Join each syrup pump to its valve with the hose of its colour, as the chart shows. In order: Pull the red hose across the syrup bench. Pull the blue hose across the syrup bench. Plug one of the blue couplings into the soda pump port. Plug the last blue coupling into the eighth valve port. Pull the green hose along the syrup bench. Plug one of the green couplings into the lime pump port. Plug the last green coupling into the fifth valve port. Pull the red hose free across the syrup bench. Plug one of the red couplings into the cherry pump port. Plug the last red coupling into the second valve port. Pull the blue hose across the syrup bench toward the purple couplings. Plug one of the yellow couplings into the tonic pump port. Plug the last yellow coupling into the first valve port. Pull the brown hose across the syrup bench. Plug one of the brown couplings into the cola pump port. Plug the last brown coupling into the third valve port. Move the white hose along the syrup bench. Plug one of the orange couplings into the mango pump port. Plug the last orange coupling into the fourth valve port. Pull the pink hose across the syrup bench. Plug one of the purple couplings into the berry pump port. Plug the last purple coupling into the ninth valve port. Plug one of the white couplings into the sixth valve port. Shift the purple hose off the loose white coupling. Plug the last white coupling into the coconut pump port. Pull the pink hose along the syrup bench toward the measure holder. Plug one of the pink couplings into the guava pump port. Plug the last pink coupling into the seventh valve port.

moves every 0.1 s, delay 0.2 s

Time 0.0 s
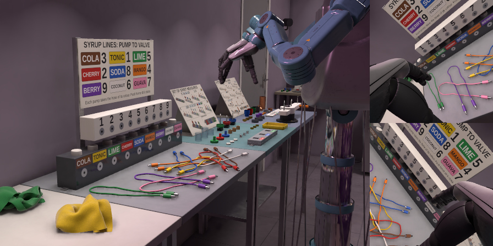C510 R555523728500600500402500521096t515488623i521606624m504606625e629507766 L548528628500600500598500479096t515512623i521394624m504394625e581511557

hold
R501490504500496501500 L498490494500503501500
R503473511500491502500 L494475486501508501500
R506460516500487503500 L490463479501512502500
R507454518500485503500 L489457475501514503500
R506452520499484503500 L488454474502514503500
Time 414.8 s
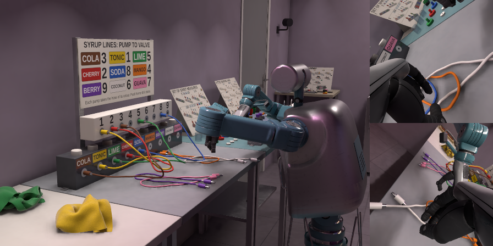C510 R562602730492600498442494419004t515537624i524556625m506556625e616587801 L529613705491600500519502402012t517474606i518437607m506456574e522562610

R488524471503492500500 Lt500499500i500502500
R492521480502493501500 Lt500500501i499498501m500500501
R496513490501496501500 Li500499501
hold
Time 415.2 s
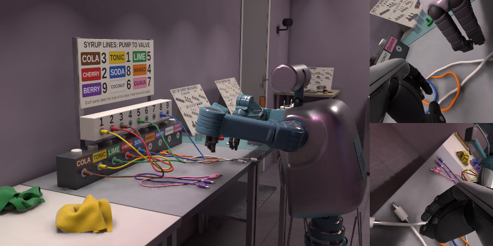C510 R556613716492600502453498412004t515537625i524556625m506556625e604592793 L529613705491600500519502402008t517470606i518438607m506457574e522562610

hold
hold
R499501500
R498503500
R498505500e501499501
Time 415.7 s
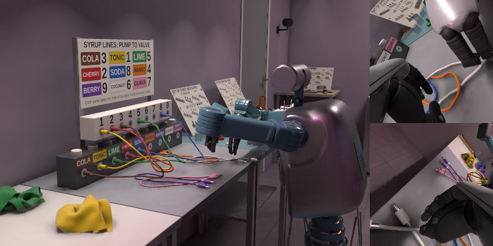C510 R556615714492600502455498411004t515537625i524556625m506556625e604593793 L529613705491600500519502402007t517469606i518437608m506457574e522562610

R498505500
R498505501
R499506501
R499506500
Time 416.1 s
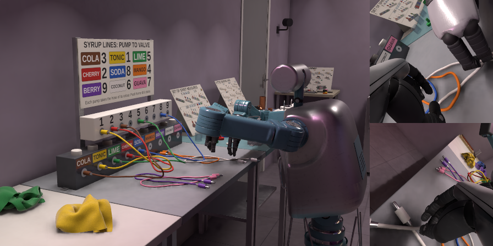C510 R555617714492600502455498411004t515537625i524556625m506556625e604593793 L529613705491600500519502402007t517469606i518437608m506457574e522562610

R499506500
R499505500500500501500
R500505500
R500506500
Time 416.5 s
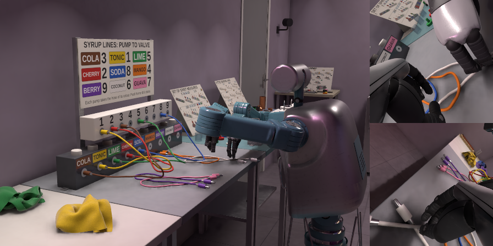C510 R554619714492600502455498411004t515537625i524556625m506556625e604594793 L529613705491600500519502402007t517469606i518437608m506457574e522562610

R500506500
R500505501
R500505501
R500506500
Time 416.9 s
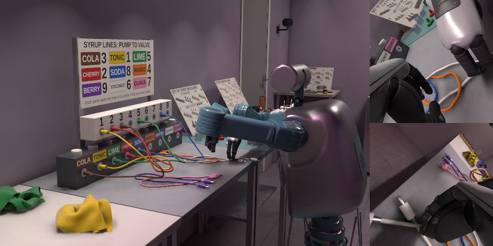C510 R554622714491600502455498411004t515538625i524556625m506556625e605596793 L529613705491600500519502402007t517469606i518437608m506457574e522562610

R500505500
R500500500
hold
hold
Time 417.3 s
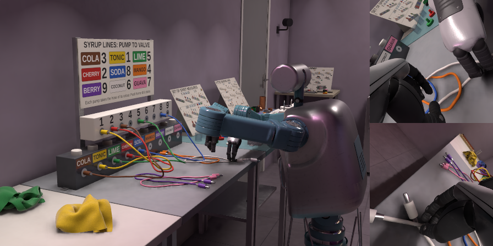C510 R554623715490600502455498411003t515538624i524556625m506556625e605596793 L529613705491600500519502402007t517469606i518437608m506457574e522562610

Rm500500501
Rt501500500
hold
hold
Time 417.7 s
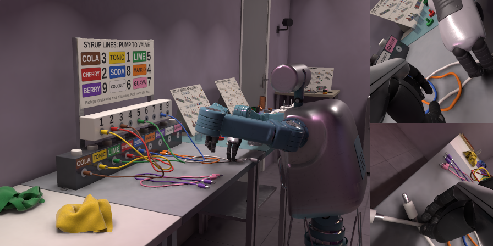C510 R554622715491600502455498411003t515538624i524556625m506556625e605596793 L529613705491600500519502402007t517469606i518437608m506457574e522562610

hold
R499501500 L501515499
L501529499
Rm500501500 L501532499
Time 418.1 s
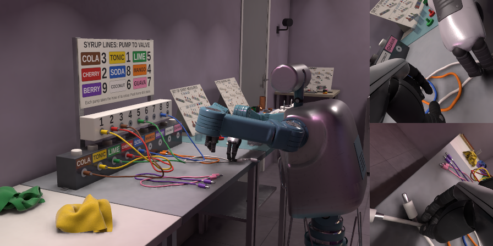C510 R554622714491600502455498411003t515538624i524556625m506555625e605596793 L529614705491600500519502402007t517469606i518437608m506457574e522563610

L501527500
L500519500
Rm501502501 L500512500
L500505500
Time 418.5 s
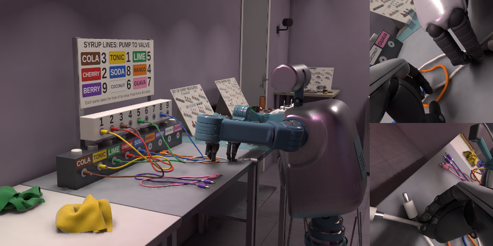C510 R554622714491600502455498411003t515538624i524556625m506555625e605596793 L529626705491600500519502402007t517469606i518437608m506457574e521570610

hold
hold
Lt500495500i500505500
Rm500501501
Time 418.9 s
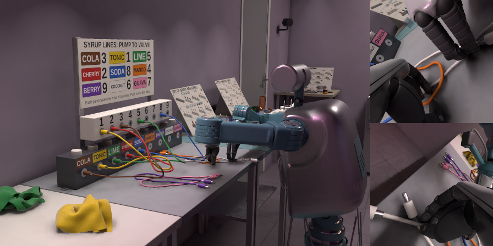C510 R554622715491600502455498411003t515538624i524556625m507556625e605596793 L529628705491600501519502402007t517469606i518437608m506457574e521570610

hold
Rm499501501 Li500505500
Lt500499500i500505500
Lt500499501i500500499
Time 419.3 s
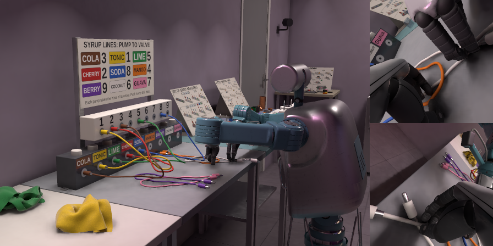C510 R554622715491600502455498411003t515538624i524556625m507556625e605596793 L529628705491600501519503402001t517465606i518440608m506457574e521570610

Lt500498500i500499499
Rm500502501 Lt500497500i500499500
hold
Lt500498500
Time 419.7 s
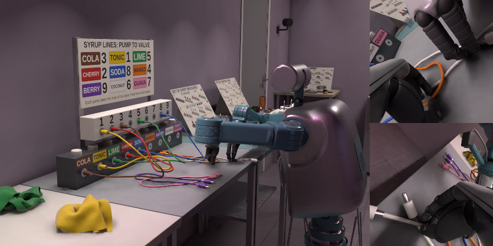C510 R554622714491600502455498411003t515538624i524556625m506555625e605596793 L529628705491600501519502402000t517462606i518441607m506457574e521570610

Rm500503501 Lt500497500
Rm500503500 Lt500497500
Lt500496500
Rt501499500
Rm501502501 Lt500496499
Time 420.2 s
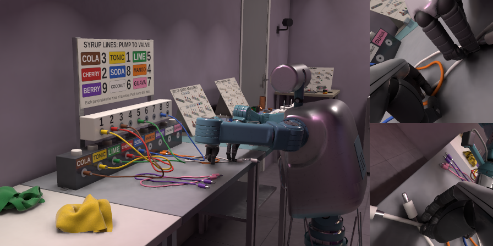C510 R554622714491600502455498411003t515538624i524556625m506556625e605596793 L529628705491600501519503402000t518459607i518441608m506457574e521570610

Lt500496499
Rt501503499m500501500 Lt500501499
Rt501509497i499497499m499497499 Lt501497497i501504498m500500499
Rt501513495i499495498m499495497 Lt501494496i501507497m500500497
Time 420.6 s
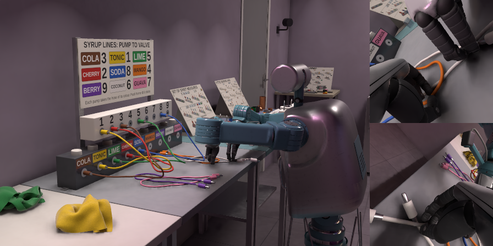C510 R554622714491600502455498411004t515538624i524556625m507557625e605596793 L529628705491600501519503402000t517458607i518440608m506457574e521570610

R500500500t501514495i499495498m500494497 Lt501491495i501509496
Ri499495498 Lm500500497
Rm500497499 Lm500500497
Lm500500497
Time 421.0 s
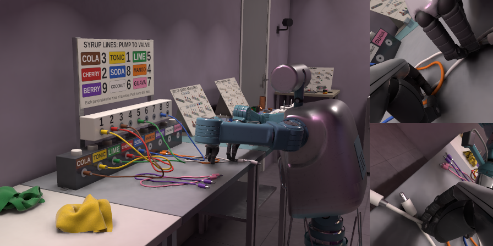C510 R554622714491600502455498411000t515544622i523555625m506553623e605596793 L529628705491600501519503402000t517458606i518442607m506457571e521570610

Rt501508497 Lm500500497
Rt501507498i499495499m500499500 Lm500500497
Rt501506498i499496499 L500499499m500500497
Rt501505498 L500489498m500500497
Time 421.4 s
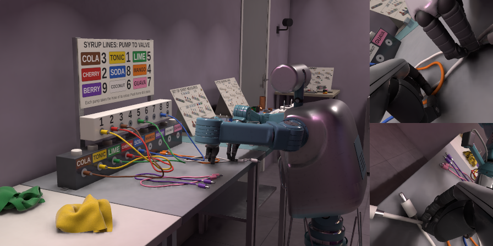C510 R554622714491600502455498411000t515544622i523555625m506553623e605596793 L529628705491600501519502402000t517458606i518442607m506456568e521570610

Rt501504499i500497499m500499500 L500476495500500500500m500500497e504483494
Rt501501500i500498499m500501501 L501464487501500500500m500499498
Rt501499500i500499499 L501459480502500501500m500499498
Rt500499501i500499500m500502501 L500457478503500501500m500499499
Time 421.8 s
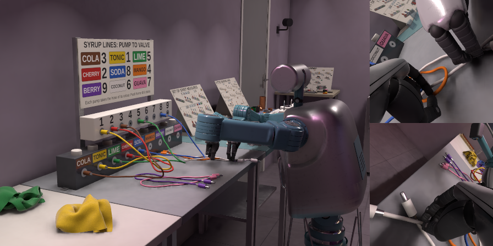C510 R554622715491600502455498411000t515544623i524555625m506553623e605596793 L529619702491600501519503402000t517458606i518442607m507456564e522565607

Rt500498501 L500455480503500501500
L500454482502500501500
R500501500 L500454484503500501500e513486481
L499454485503500501500e512487484
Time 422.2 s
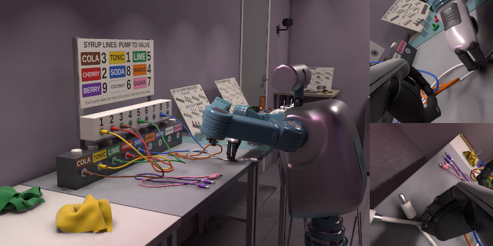C510 R554622714491600502455498411000t515543623i524555625m506554624e605596793 L529599694489599506519508402000t517458606i518442607m507455563e528560595

L499454485503500501500e511489487
Rt500498501 L499454485503500502500e511489488
Rm500502501 L499454486503500502500
L499453487504500501500
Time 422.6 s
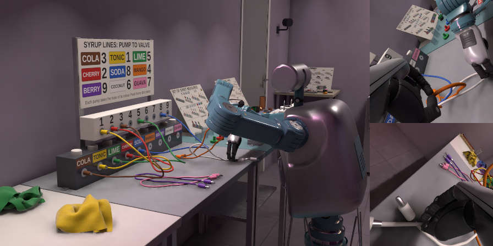C510 R554622714491600502455498411000t515543623i524555625m506554624e605596793 L529580687486599511519513403000t517458606i518442607m507455563e533554589

Rm500501501 L499452487504500501500
L499452487503499502500
L499452488503499502500e507485500
L499451489504500502500e508484501
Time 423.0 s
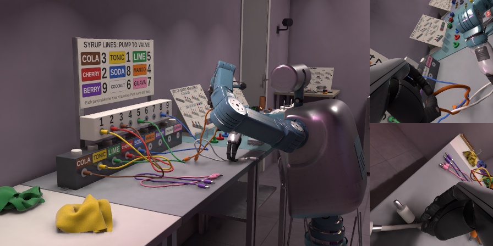C510 R554622714491600502455498411000t515542624i524555625m506555625e605596793 L529559682484597516519519404000t517458606i518442607m507455563e536550587

L499450489504500502500e507483504
L499451490503500502500
L499450490503499502500
L498450490504499503500e501485514
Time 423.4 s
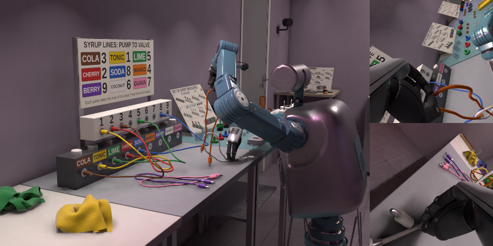C510 R554622714491600502455498411000t514542624i524555625m506555625e605596793 L528538677481596521518525405000t517458606i518442607m507455563e539543588

L499451490504499503500e499486518
L499456491503500502500e500485519
L499463493503500501500
L499479496
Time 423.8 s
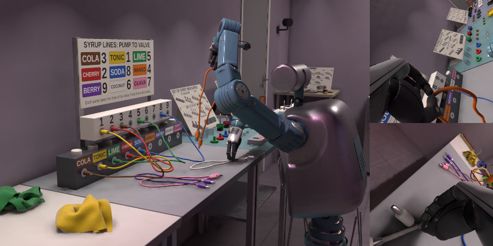C510 R554622714491600502455498411000t515543624i524555625m506555625e605596793 L528517673478594526518530406000t517458606i518442607m507455563e539537595

hold
L500500500
hold
hold
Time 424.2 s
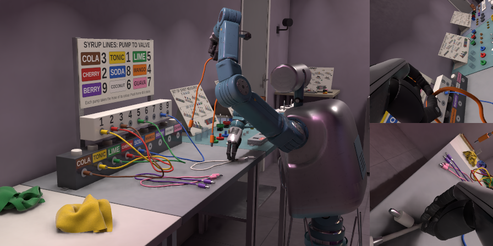C510 R554622714491600502455498411000t515543624i524555625m506555625e605596793 L528512672478594528518532407000t517458606i518442607m507455563e540534597

hold
hold
hold
hold
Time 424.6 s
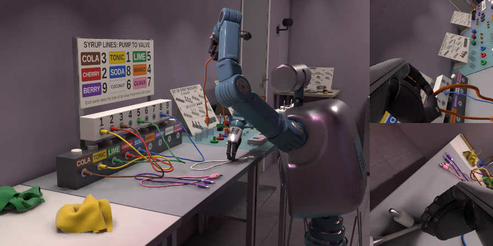C510 R554622714491600502455498411000t515543624i524555625m506555625e605596793 L528512672478593528518532407000t517458606i518442607m507455563e540534597

hold
hold
hold
hold
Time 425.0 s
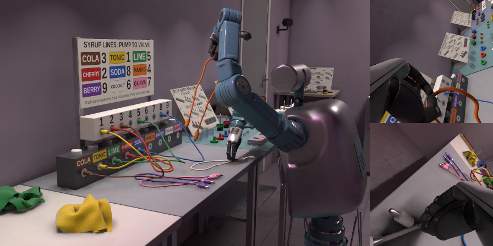C510 R554622714491600502455498411000t515543624i524555625m506555625e605596793 L528512672478593528518532407000t517458606i518442607m507455563e540534597

hold
hold
hold
hold
